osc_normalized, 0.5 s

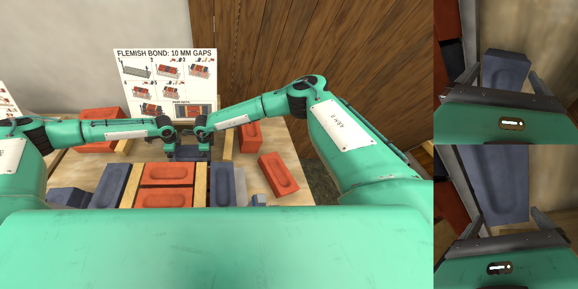R 526 54 73, -1 0 -100, 100 0 -1, 110. L 528 213 72, 0 0 -100, 100 0 0, 110. Base. Head -1 56. Camera 128 1 736, 56 -1 -83, -1 -100 0

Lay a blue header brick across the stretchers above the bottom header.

[0.000, -0.002, -0.093, -0.006, -0.006, -0.002, -1.00, -0.002, -0.002, -0.094, 0.000, 0.000, 0.000, -1.00, 0.000, 0.000, 0.000, 0.000, 0.000]
